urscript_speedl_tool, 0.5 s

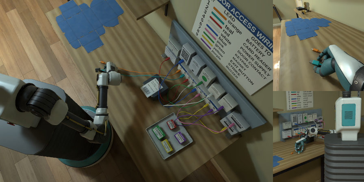R -271 1200 610, -56 82 14, 23 0 97, 13, tips 15 27 124, 15 67 125, 6 44 74, -10 40 66, -21 40 59. Base. Camera 1216, -4 93 36, 100 5 0

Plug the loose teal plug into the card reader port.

speedl(in_tool([-0.003, -0.001, 0.004, 0.00, 0.00, 0.00]), a=5)
rq_move(234)
set_thumb([0.002, 0.005, 0.000])
set_index([0.002, -0.012, 0.001])
set_middle([0.000, 0.000, 0.000])
set_ring([0.000, 0.000, 0.000])
set_little([0.000, 0.000, 0.000])
set_base([0.000, 0.000, 0.000])
